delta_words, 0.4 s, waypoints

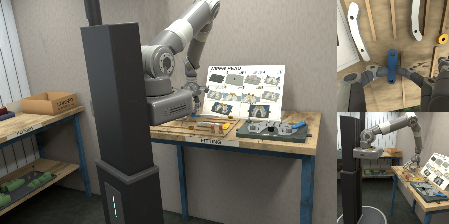R 87 483 1604, -7 99 -9, -59 -12 -80, 16, tips 0 -23 158, 30 117 163, 0 17 160, -30 117 163. Base. Camera 523, -2 27 96, 100 9 0

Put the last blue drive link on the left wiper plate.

R right 57 up 39 near 39 tipaway 1 cw 13 tipright 1 close 15t500506497i500492505m500491496r500494505 B500500501
